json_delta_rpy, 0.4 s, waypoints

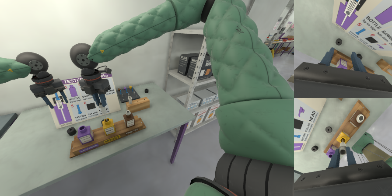R 568 -2 249, 0 -1 -100, -64 -77 0, 21. L 719 206 212, 0 0 -100, 34 -94 0, 54. Base. Camera 141 -35 540, 73 -36 -58, -44 -90 1

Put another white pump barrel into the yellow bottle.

{"right": {"position": {"x": -0.4, "y": -1.9, "z": -44.6}, "rotation": {"roll": 0.4, "pitch": 0.2, "yaw": 0.0}, "grip": 0.16}, "left": {"position": {"x": 0.5, "y": -1.9, "z": 0.0}, "rotation": {"roll": 0.1, "pitch": 0.0, "yaw": 0.0}}, "base": {"forward": 0.0, "left": 0.1, "turn_left": 0.0}}
